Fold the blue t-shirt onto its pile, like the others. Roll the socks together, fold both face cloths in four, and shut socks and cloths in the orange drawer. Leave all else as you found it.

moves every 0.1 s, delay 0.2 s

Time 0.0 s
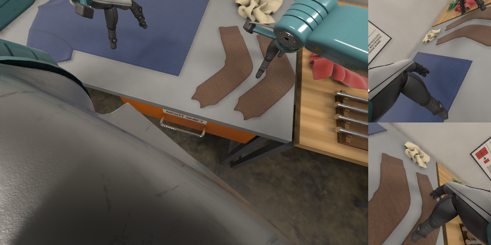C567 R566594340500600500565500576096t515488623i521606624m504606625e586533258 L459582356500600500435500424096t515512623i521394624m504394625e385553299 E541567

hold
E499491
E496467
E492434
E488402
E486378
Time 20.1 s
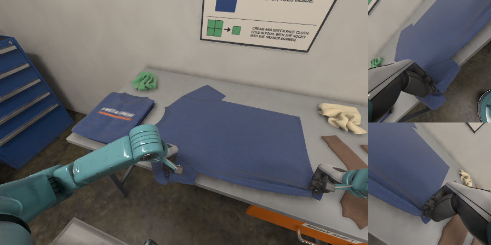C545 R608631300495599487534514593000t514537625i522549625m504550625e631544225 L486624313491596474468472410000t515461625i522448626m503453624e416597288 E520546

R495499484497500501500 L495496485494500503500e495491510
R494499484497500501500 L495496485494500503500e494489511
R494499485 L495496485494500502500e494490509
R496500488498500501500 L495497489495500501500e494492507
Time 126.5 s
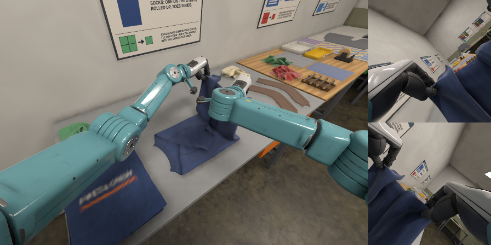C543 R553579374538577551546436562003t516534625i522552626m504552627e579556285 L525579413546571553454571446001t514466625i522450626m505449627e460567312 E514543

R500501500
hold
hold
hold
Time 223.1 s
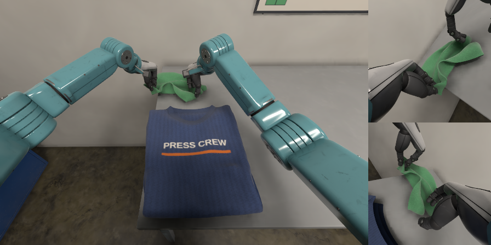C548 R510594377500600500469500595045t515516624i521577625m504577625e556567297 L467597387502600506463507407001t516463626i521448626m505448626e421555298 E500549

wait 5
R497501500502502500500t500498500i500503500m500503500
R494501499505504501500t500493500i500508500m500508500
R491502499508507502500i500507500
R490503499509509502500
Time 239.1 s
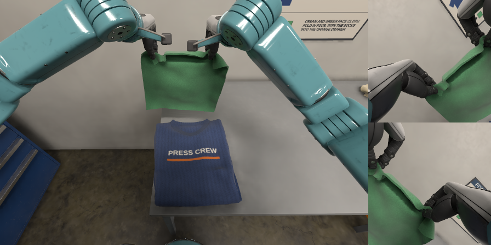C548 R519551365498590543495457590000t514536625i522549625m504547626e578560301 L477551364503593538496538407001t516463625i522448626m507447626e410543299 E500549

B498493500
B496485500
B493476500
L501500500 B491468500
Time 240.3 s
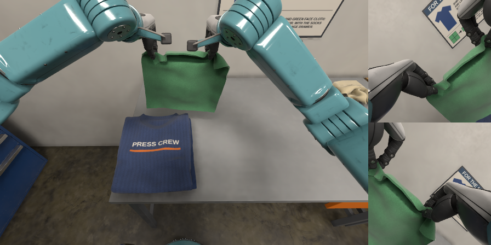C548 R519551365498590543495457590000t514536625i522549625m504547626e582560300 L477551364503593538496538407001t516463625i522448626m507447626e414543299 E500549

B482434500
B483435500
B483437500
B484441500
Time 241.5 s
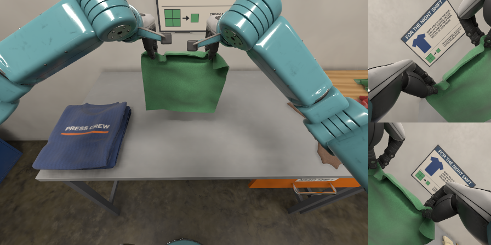C548 R519551365498590543495457590000t514536625i522549625m504547626e579560301 L477551364502593538496538408001t516463625i522448626m507447626e411543299 E500549

hold
hold
hold
hold
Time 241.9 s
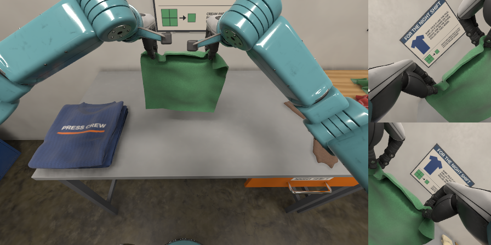C548 R519551365498590543495457590000t514536625i522549625m504547626e578560301 L477551364503593538496538407001t516463625i522448626m507447626e410543300 E500549

hold
hold
R500500500 L500500500500500500500
hold
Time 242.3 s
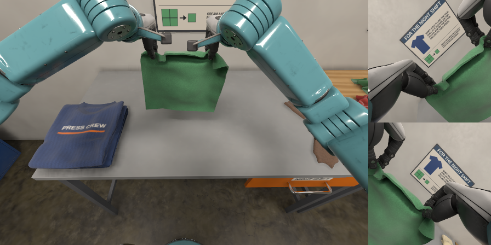C548 R519551365498590543495457590000t514536625i522549625m504547626e578560301 L477551364503593538496538407001t516463625i522448626m507447626e410543299 E500549

hold
hold
R500504492498500500500 L499505492498500500500
R500509482497500500500 L499510482497500501500
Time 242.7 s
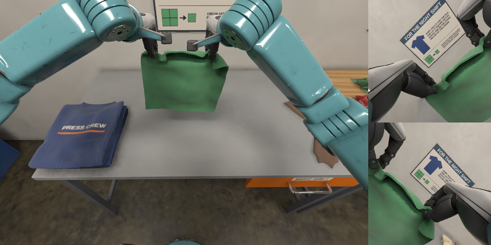C548 R519551364498590543495457590000t514536625i522549625m504547626e578560301 L477551364503592538496538408001t516463625i522448626m507447626e410543300 E500549

R501513473495500500500 L499514473496500501500
R501515468493500499500 L500516468495500501500
R501516468493500499500 L499517468495499501500
R500516470492500500500 L499517470494499501500
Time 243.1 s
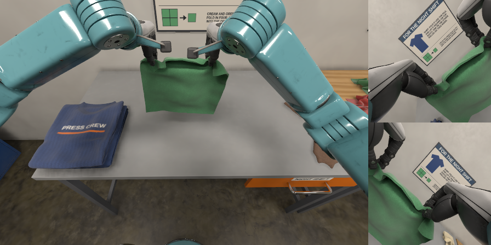C548 R519555356498593538495462592000t514536625i522549625m504547626e579563299 L477555356503594534495534406001t516463625i521448626m507447626e408545298 E500549

R501516474492500500500 L499516473494500501500e497503498
R501515477492500499500 L500516476494500501500
R501515480494500499500e502505497 L500516480495500501500
R500514483495500499500e506499498 L499515483495500501500
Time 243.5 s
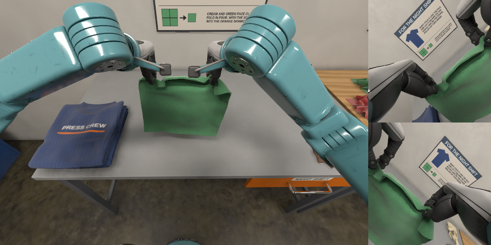C548 R520562343498596528494472596000t514536625i522549625m504547626e579567297 L477561343502596528495528404001t516463625i521448626m507447626e407548297 E500549

R500514485496500499500e509497498 L499514484496500501500
R500513486496500500500e510495499 L499514485496499501500
R501513487497500500500e511494499 L499514488
R501513489497500499500e511493499 L500513490497500501500
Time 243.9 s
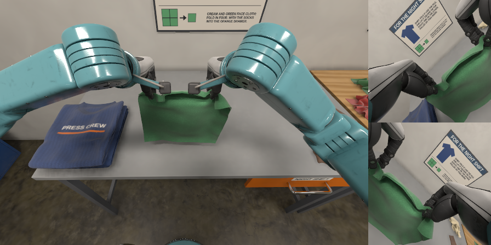C548 R520567337499597523494477597000t514536625i522549625m504547626e582567297 L477567336502597523495523403001t516463625i521448626m507447626e406550296 E500549

R501513493497500499500e508495499 L499514493496500501500
R500513497497500500500e507497499 L499515497496500501500
R500515503496500500500e508496499 L499515503497500501500
R501515508496500500500e508493499 L500515508497500501500
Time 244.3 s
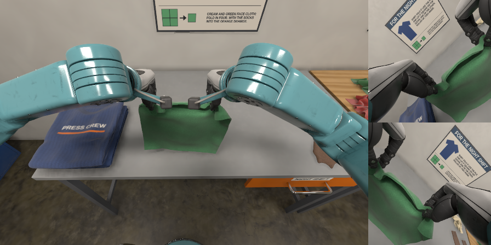C548 R520573332499598519494481598000t514536625i522549625m504547626e586565296 L477573331501598518496518402001t516463626i521448626m507447626e406553296 E500549

R501515512496500500500e506496499 L499516512496500500500
R501516516497500499500 L499517515496500500500
R500516519497500499500 L499517518496500501500
R500517519497500500500 L499517519497500501500
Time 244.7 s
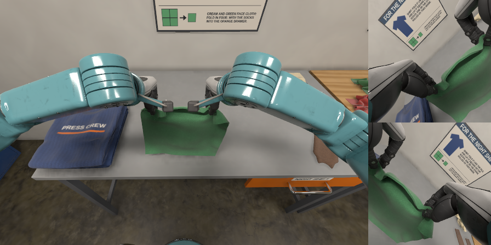C548 R520579334499599514494486599000t514536625i522549625m504547626e589564296 L477578334501599514496514401001t516463626i521449626m507447626e405555295 E500549

R501517518497500500500 L499517519497500501500
R501517518497500500500 L499516518497500500500
R500516518497500500500 L499516517497500500500
R500516517 L499517517497500501500
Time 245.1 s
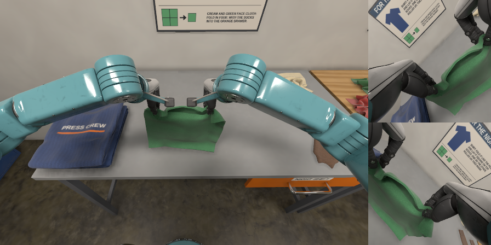C548 R520586342499600509494491599000t514536625i522549625m504547626e588566295 L477586342501600509495509401000t516463626i521449626m507447626e407558295 E500549

R501516517498500499500 L499517517498500501500
R501516518498500499500 L499517518498500500500
R500517518498500500500 L499517518498500500500
R501517518498500500500 L499517518497500501500
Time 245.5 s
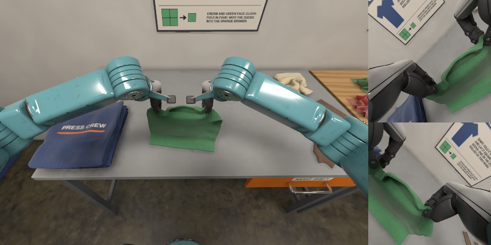C548 R519593349500600505494495600000t514536625i522549625m504547626e586567295 L477593349501600506495506400000t516463626i521449626m507447626e409560295 E500549

R501517519497500500500 L499517519497500501500
R501516519 L499516519
R500513515498500499500 L499513515498500500500e506499502
R501509511 L499509511
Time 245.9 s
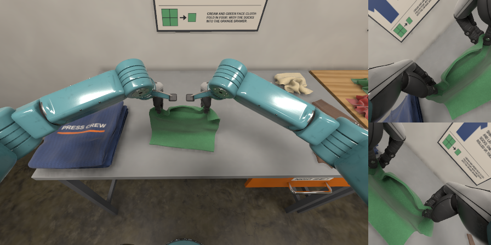C548 R519599356499600501494499600000t514536625i522549625m504547626e583568296 L477599356500600501496502400000t516463626i521449626m507447626e412562296 E500549

R501504506 L499505506
hold
R501501501
hold
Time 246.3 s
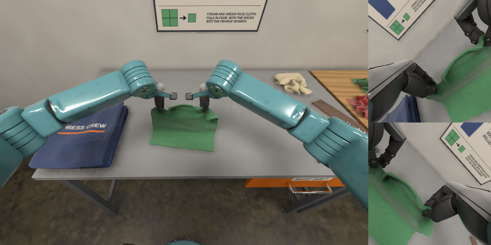C548 R519603360500600500494500600000t514536625i522549625m504547626e581569296 L477603360501600500496500400000t516463626i521449626m507447626e414562296 E500549

hold
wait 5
B501500500
B510500500
B524500500
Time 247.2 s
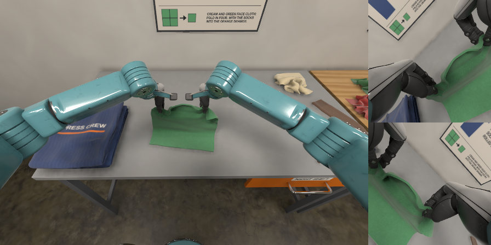C548 R519603360500600500494500600000t514536625i522549625m504547626e581569296 L477603360501600500496500400000t516463626i521449626m507447626e413562296 E500549

B537500500
B542500500
B536500500
B521500500
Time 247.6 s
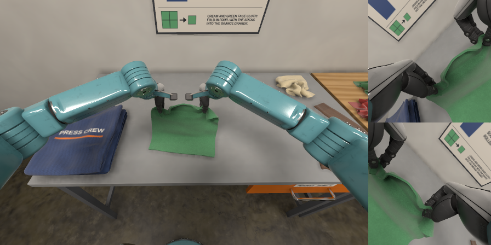C548 R519603360500600500494500600000t514536625i522549625m504547626e581569298 L477603360501600500496500400000t516463626i521449626m507447626e413562299 E500549

hold
hold
hold
hold
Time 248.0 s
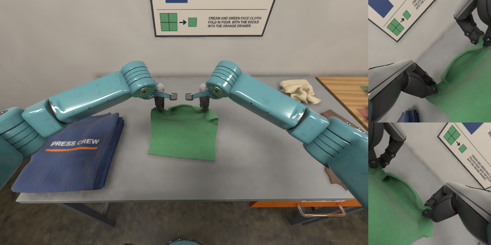C548 R519603360500600500494500600000t514536625i522549625m504547626e581569296 L477603360501600500496500400000t516463626i521449626m507447626e413562296 E500549

hold
hold
hold
R500500500 L500500500500500500500
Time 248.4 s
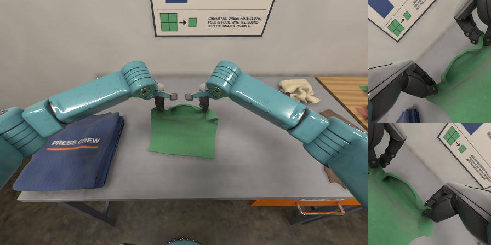C548 R519603360500600500494500600000t514536625i522549625m504547626e581569296 L477603360501600500496500400000t516463626i521449626m507447626e413562296 E500549

hold
R500505500e497512498 L500505500e503514498
R500514501e493529497 L499514501e506532497
R500523501499500500500e491541496 L499524501e508545497
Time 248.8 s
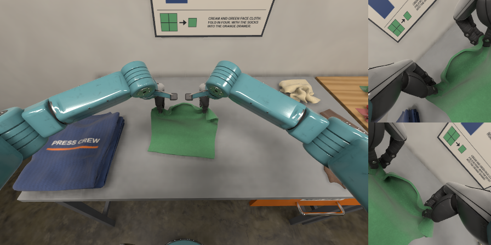C548 R519603360500600500494500600000t514536625i522549625m504547626e581570296 L478603360501600501496501400000t516463626i521449626m507447626e414564296 E500549

R500527501e490544496 L500528501e509548496
R501526501e491541496 L500526500e509544497
R501524500e492537497 L500523500e508540498
R501520500e493534499 L499520500e508537499
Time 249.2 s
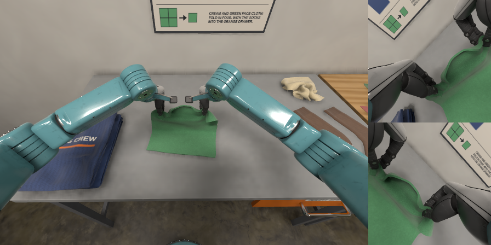C548 R519605358500600499494501600000t514536625i522549625m504547626e578577292 L478605357501600500496500400000t516463626i521449626m507447626e416572292 E500549

R500518500e491534499 L499518500e509537499
R500512500e490532500 L499513500e510535500
Re490521499 L500505500e510523499
Le506509499
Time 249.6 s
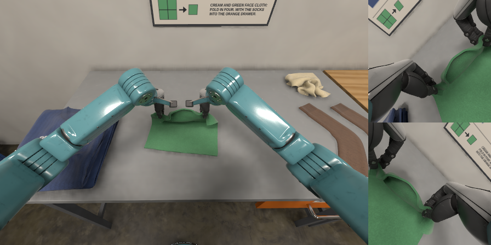C548 R519605354500600499494501600000t514536625i522549625m504547626e574583288 L477605354501600500496500400000t516463626i521449626m507447626e420580288 E500549

L500498499
hold
hold
hold
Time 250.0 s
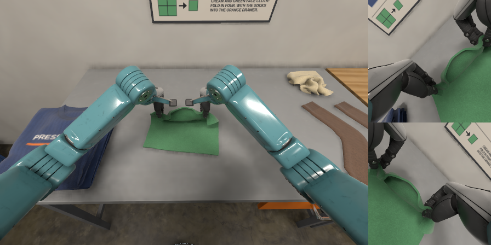C548 R519602353500600500494500600000t514536625i522549625m504547626e572585287 L478602353501600501496501400000t516463626i521449626m507447626e422582287 E500549

hold
hold
R501503504 L499504504499500500500
R501505508499499500500 L499506508498499500500
R500508512498498500500 L499508512497499500500
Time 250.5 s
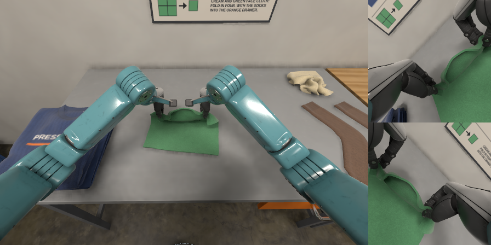C548 R519603353500600499494501600000t514536625i522549625m504547626e571585286 L478602353501600500496500400000t516463626i521449626m507447626e423582287 E500549

R500509516497497499500 L500509515497499501500
R500510517497497499500 L500510516497499501500
R500510518497497499500 L499510516497498501500
R500510517497498500500 L499510515497498500500
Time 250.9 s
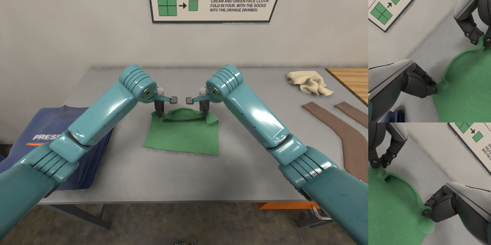C548 R519605358500600497491503600000t514536625i522549625m504547626e570584288 L477605357501600497497497400000t516463626i521449626m507447626e425581288 E500549

R501509518498498500500 L499510514497498500500
R501510518498497500500 L499510514497499500500
R500510518497497499500 L499510514497499501500
R500510518497498499500 L499509514497498501500
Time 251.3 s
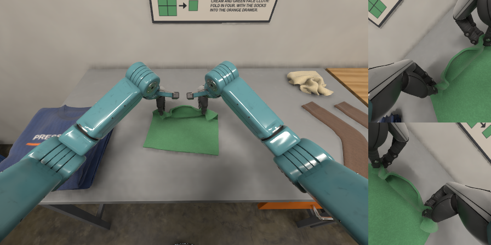C548 R519610366501600492487508599000t514536625i522549625m504547626e566579292 L477610364500600491499491400000t516463626i521449626m507447626e430578291 E500549

R500509518497498499500 L499509513497498500500
R500509518496498500500 L499509512496498500500
R500508518496498499500 L499508511496498500500
R500507515 L499507509497498500500
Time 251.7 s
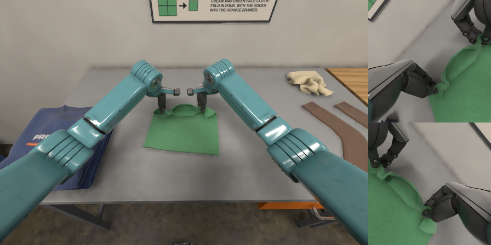C548 R519614373502599487484513598000t515536625i522549625m504547626e560573296 L477614369500599486502486401000t516463626i521449626m507447626e435575294 E500549

R500505510499499499500 L499505506
R501503505
hold
R501500501
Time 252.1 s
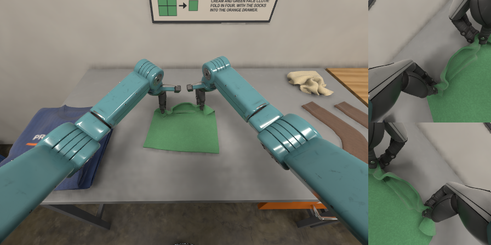C548 R518616378504598483482517597000t515536625i522549625m504547626e554567298 L477616372501598482503482402000t516463626i521449626m507447626e438573295 E500549

hold
R501500501500500500500
Rt506540479i496475486
R501500501501500500500t504528487i498485492m501496495 Lt503469486i498517492m498508495
R501500500502500500500t501503498i499507500m500512499 L499500501501499500500t500496496i500495499m497491498
R502501500503500501500t501485500i500521501m500523500 L499500501503499501500t499516499i500477501m498479500
R503500501503500501500t502480501i502523500m501519500 L499500501503500501500t500519499i500479500m499482499
